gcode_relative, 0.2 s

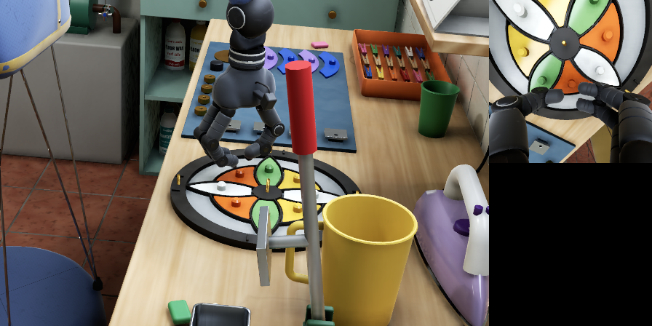R 668 -342 879, -1 1 -100, -78 -63 0, 21, tips 0 -22 159, 15 21 160, -15 21 160. Base. Camera 869 -1579 1522, -14 88 -46, 98 19 7

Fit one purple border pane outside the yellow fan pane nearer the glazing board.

G91 G1 X3.4 Y27.4 Z15.9 A0.0 B-0.1 C-5.2 S20.4
